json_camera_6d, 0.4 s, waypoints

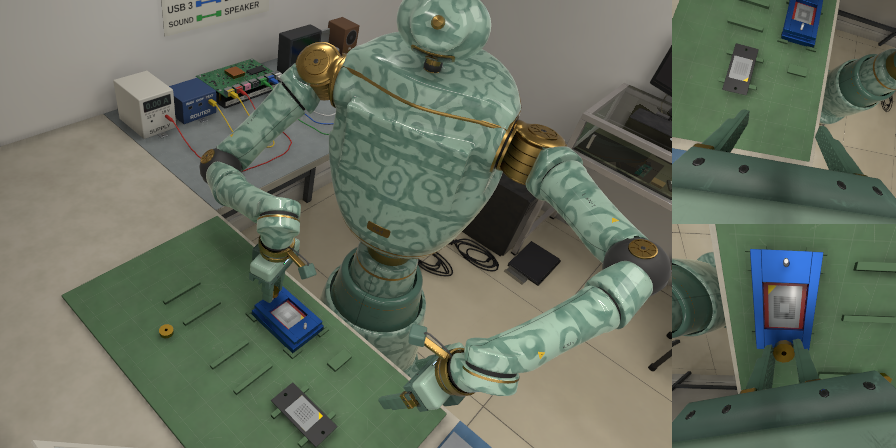R -133 139 1106, -14 72 68, -47 56 -69, 27. L 119 273 904, -47 36 81, 68 -44 59, 93. Base. Camera 935, 13 -73 -68
{"right": {"position": [-0.133, 0.139, 1.106], "rotation": [0.872, 0.413, -0.263, -0.470, 0.556, -0.685], "gripper": 0.027}, "left": {"position": [0.119, 0.273, 0.904], "rotation": [-0.564, -0.825, 0.041, 0.680, -0.436, 0.590], "gripper": 0.093}, "base": [0.000, 0.000, 0.000]}

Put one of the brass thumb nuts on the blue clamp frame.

{"right": {"position": [-0.132, 0.142, 1.109], "rotation": [0.873, 0.405, -0.272, -0.472, 0.561, -0.680], "gripper": 0.000}, "left": {"position": [0.119, 0.272, 0.904], "rotation": [-0.560, -0.827, 0.037, 0.681, -0.435, 0.590], "gripper": 0.093}, "base": [0.000, 0.000, 0.001]}
